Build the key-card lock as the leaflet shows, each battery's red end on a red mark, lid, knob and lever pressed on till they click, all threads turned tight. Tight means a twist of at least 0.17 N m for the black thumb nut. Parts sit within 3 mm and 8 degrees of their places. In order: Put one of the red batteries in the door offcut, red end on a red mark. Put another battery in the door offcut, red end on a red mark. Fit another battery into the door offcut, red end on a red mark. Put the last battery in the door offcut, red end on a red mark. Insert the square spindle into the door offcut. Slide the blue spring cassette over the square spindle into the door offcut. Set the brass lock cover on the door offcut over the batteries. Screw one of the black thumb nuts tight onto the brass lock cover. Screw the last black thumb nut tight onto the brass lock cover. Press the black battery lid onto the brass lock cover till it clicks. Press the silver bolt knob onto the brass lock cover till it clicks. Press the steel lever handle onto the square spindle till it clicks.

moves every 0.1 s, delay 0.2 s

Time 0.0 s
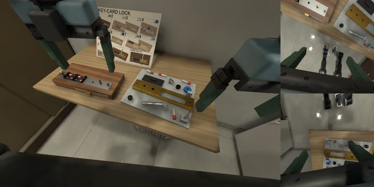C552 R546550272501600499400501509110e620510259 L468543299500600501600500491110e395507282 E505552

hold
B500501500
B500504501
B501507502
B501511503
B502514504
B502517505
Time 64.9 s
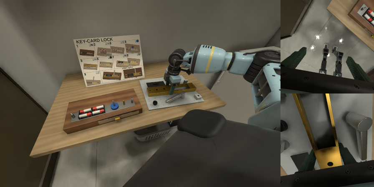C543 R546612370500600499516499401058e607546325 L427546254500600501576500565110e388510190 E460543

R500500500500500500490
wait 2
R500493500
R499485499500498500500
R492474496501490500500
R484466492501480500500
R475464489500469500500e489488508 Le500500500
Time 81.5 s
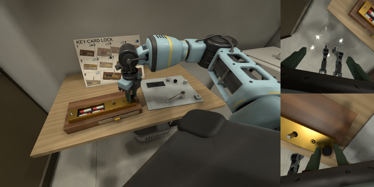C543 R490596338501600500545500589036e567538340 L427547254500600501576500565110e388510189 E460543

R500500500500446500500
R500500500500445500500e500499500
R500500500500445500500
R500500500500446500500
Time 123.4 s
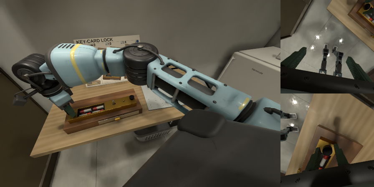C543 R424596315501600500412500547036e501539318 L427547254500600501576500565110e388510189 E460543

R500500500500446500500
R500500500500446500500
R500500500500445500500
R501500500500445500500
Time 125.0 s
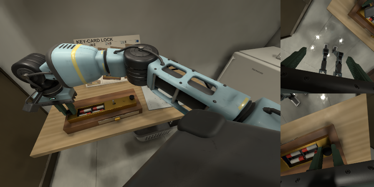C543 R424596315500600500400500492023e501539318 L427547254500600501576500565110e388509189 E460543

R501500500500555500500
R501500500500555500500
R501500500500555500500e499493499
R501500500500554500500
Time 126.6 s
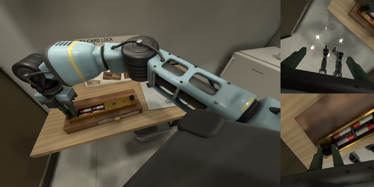C543 R424596315500600500600500491023e501534317 L427547254500600501576500565110e388510189 E460543

R500499499500554500500
R500499499500550500500
R500499499500532500500
hold
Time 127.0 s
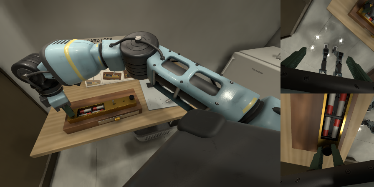C543 R424596315501600501561500421023e500532316 L427547254500600501576500565110e388509189 E460543

hold
hold
R500499499500477500513
R500499499500454500500
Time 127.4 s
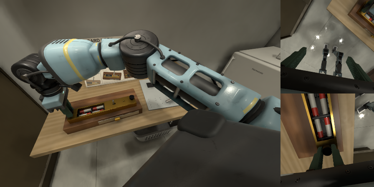C543 R424596315501600501536500407023e500532316 L427547254500600501576500565110e388509189 E460543

R500499499500446500500
R500499499500445500500
R500499499500444500500
R500499499500444500500
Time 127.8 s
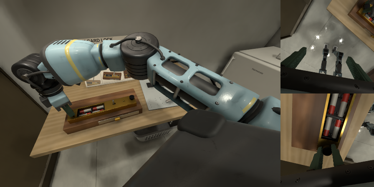C543 R424596315501600501579500438023e500533316 L427547254500600501576500565110e388509189 E460543

R500500500500445500500
R500501501500446500500
R500501501500445500500
R500500500500445500500
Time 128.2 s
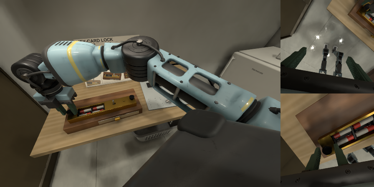C543 R424596315500600500599500517036e501535317 L427547254500600501576500565110e388509189 E460543

R500500500500446500500e500501500
R500500500501446500500
R500500500500445500500
R501500500500445500500
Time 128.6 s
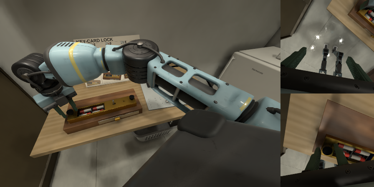C543 R424596315500600500554500584036e501537317 L427547254500600501576500565110e388509189 E460543

R500500500500446500500
R500500500500446500500
R500501500500445500500
R500500500500445500500
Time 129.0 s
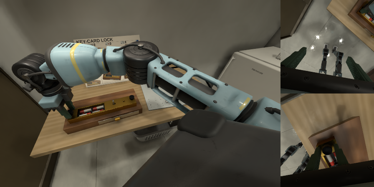C543 R424596315500600500475500597036e501538318 L427547254500600501576500565110e388510189 E460543

R500500500500446500500
R500500500500446500500
R500500500500445500500
R500500500500445500500
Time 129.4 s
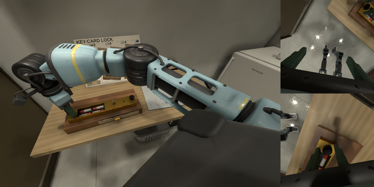C543 R424596315501600500412500547036e501540318 L427547254500600501576500565110e388510189 E460543

R500500500500446500500
R500500500500446500500
R500500500500445500500
R500500500500445500500
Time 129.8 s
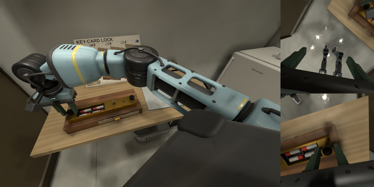C543 R424596315501600500406501466036e501541318 L427547254500600501576500565110e388510189 E460543

R500500500500446500500
R500500501500453500479
R500500501500491500500e501496500
R500500500500532500500
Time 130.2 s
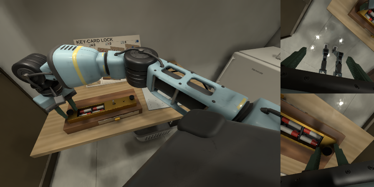C543 R424596315501600500461500408036e501542318 L427547254500600501576500565110e388510189 E460543

R500500500500551500500
R500500500500555500500
R500500500500555500500
R500500500500555500500
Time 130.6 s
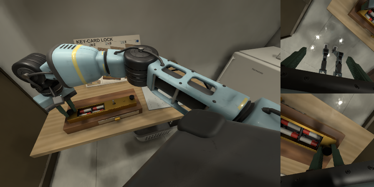C543 R424596315500600500439500421024e501540318 L427547254500600501576500565110e388509189 E460543

R500500500500555500500
R501500500500555500500
R501499500500554500500
R501499500500554500500
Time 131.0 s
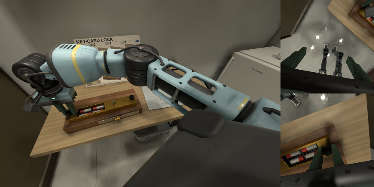C543 R424596315500600500400500492024e501540318 L427547254500600501576500565110e388509189 E460543

R501499500500555500500e499494499
R501499500499555500500
R501499500499555500500
R501499500500555500500
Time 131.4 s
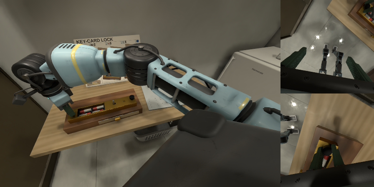C543 R424596315500600500427500568024e501539318 L427547254500600501576500565110e389509189 E460543

R501499500500555499500
R501499500499554499500
R501499500500554500500
R501499500500555500500
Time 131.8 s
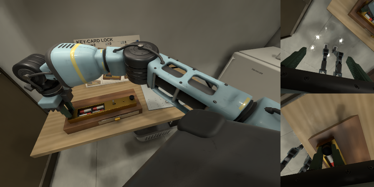C543 R424596315500600500501500600024e501538318 L427547254500600501576500565110e388510189 E460543

R501499500500555500500e500493499
R501499499499555500500
R501499499499554500500
R501499499500554500500
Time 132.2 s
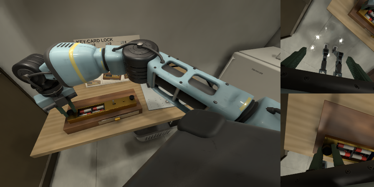C543 R424596315500600501574499567024e501536317 L427547254500600501576500565110e388510189 E460543

R501499499500555500500
R500499499500555500500
R500499499499554500500
R500499499499554500500
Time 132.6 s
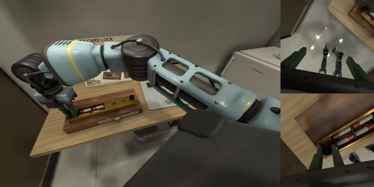C543 R424596315500600501600500491024e501534317 L427546254500600501576500565110e389509189 E460543

R500499499500555500500
R500499499500547500512
R500499499500508500500
R500499500500468500500
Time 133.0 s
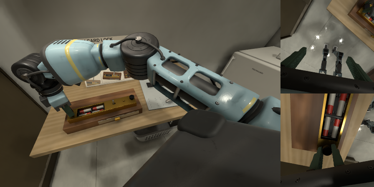C543 R424596315501600500561500421024e500533316 L427546254500600501576500565110e388509189 E460543

R501500501500449500500e500501501
R500500501500445500500
R500500500500445500500
R500501500500445500500
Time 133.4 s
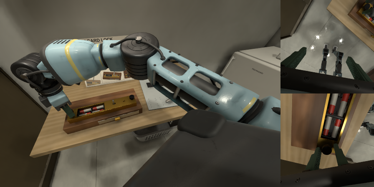C543 R424596315500600500579500439036e500533316 L427546254500600501576500565110e388509189 E460543

R500501500500445500500
R500500500501444500500
R500500500501445500500
R500500500500445500500
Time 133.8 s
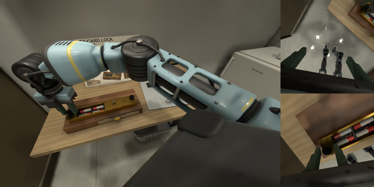C543 R424596315501600500598499518036e500535317 L427547254500600501576500565110e388509189 E460543

R500500500500445500500
R500500500500445500500
R500500500500445500500
R500500500500445500500
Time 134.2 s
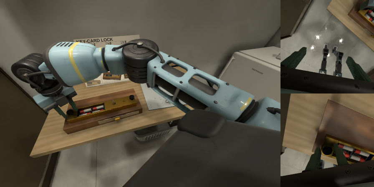C543 R424596315500600500552499585036e501537317 L427547254500600501576500565110e388509189 E460543

R500500500500445500500
R500500500500445500500
R500500500500445500500
R500500500500445500500
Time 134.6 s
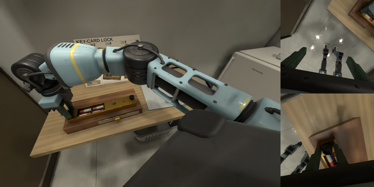C543 R424596315501600500472500596036e501538318 L427547254500600501576500565110e388509189 E460543

R500500500500445500500
R500500500500445500500
R500500500500444500500e500500500
R500500501500444500500
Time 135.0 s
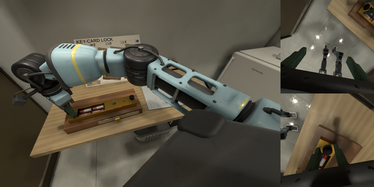C543 R424596315500600500410500544036e501540318 L427547254500600501576500565110e388509189 E460543

R500500500500445500500
R500500500500449500500
R500500500500468500500
R500500500500489500500
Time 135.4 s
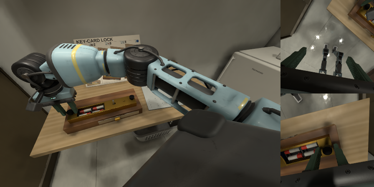C543 R424596315500600500407500462036e501540318 L427547254500600501576500565110e388509189 E460543

hold
hold
R500500500500522500479
R500500500500543500500
